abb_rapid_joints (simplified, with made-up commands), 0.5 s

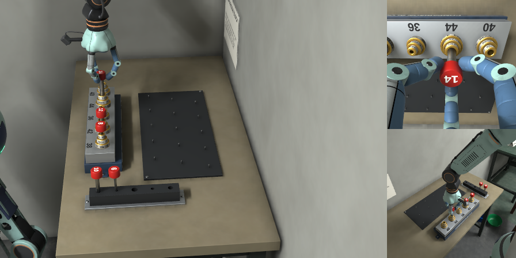R joints -37 14 123 -7 38 -40, 305 230 152, 0 -1 -100, 14 99 -1, 23, tips 0 -19 146, 17 9 146, -17 10 146. Torso joints 292. Base. Camera 1002 -1280 1028, -22 81 -54, 96 27 1
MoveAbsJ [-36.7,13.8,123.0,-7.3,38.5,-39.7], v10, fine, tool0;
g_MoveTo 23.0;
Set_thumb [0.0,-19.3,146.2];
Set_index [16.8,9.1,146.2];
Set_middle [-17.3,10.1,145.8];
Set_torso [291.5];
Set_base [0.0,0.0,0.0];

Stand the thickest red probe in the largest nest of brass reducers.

MoveAbsJ [-36.3,18.7,124.4,-8.5,32.1,-38.6], v100, fine, tool0;
g_MoveTo 8.4;
Set_thumb [0.0,-11.9,143.2];
Set_index [7.4,3.4,142.0];
Set_middle [-8.2,5.0,140.9];
